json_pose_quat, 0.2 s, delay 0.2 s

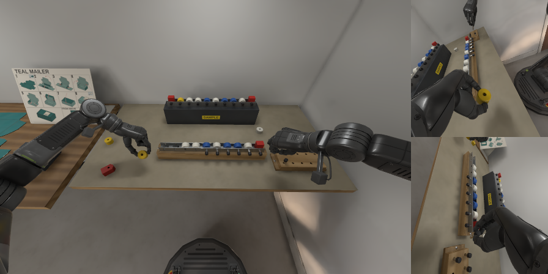R 426 -273 148, 35 -18 -92, 54 84 4, 6, tips 15 35 124, 24 56 125, 6 57 125, -10 43 56, -22 42 51. L 454 258 102, -22 -9 -97, -18 98 -6, 17, tips 15 -24 124, 15 -68 125, 7 -44 63, -10 -41 57, -22 -41 51. Base. Head 0 45. Camera 91 0 586, 68 0 -73, 0 -100 0
{"right": {"position": [0.426, -0.273, 0.148], "rotation": [0.199, 0.281, 0.938, -0.038], "gripper": 0.006, "thumb": [0.015, 0.035, 0.124], "index": [0.024, 0.056, 0.125], "middle": [0.006, 0.057, 0.125], "ring": [-0.010, 0.043, 0.056], "little": [-0.022, 0.042, 0.051]}, "left": {"position": [0.454, 0.258, 0.102], "rotation": [0.113, 0.087, -0.989, 0.038], "gripper": 0.017, "thumb": [0.015, -0.024, 0.124], "index": [0.015, -0.068, 0.125], "middle": [0.007, -0.044, 0.063], "ring": [-0.010, -0.041, 0.057], "little": [-0.022, -0.041, 0.051]}, "base": [0.000, 0.000, 0.000], "head": [-0.001, 0.783]}

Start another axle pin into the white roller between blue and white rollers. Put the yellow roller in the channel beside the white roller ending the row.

{"right": {"position": [0.415, -0.167, 0.139], "rotation": [0.371, 0.148, 0.914, -0.070], "gripper": 0.000, "thumb": [0.017, 0.052, 0.118], "index": [0.022, 0.048, 0.122], "middle": [0.006, 0.049, 0.121], "ring": [-0.010, 0.044, 0.055]}, "left": {"position": [0.499, 0.176, 0.122], "rotation": [-0.139, 0.028, -0.990, 0.017], "gripper": 0.002, "thumb": [0.017, -0.042, 0.120], "index": [0.018, -0.049, 0.119], "ring": [-0.011, -0.042, 0.056], "little": [-0.022, -0.042, 0.051]}}
